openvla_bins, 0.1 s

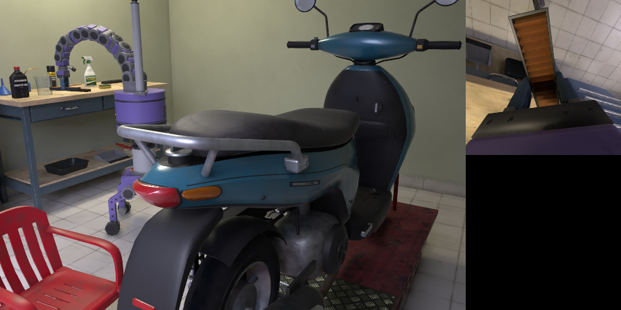R -1216 -489 2966, 0 96 27, -7 27 -96, 49. Base. Camera 1306, 0 -96 -27

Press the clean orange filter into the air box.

128 128 128 128 128 128 108 133 143 139
